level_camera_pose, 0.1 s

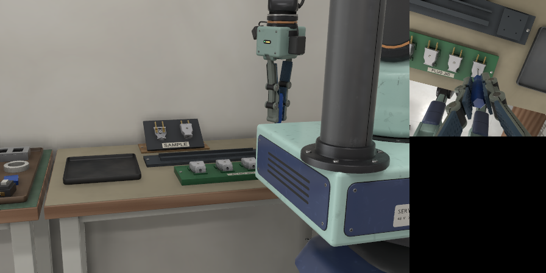R 160 192 978, 0 100 3, 71 -1 71, 16. Base. Camera 1179, 0 25 97, 100 -1 0
R540548495500600503571499571016 B500500500

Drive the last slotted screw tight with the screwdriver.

R541548495502600502597498526000
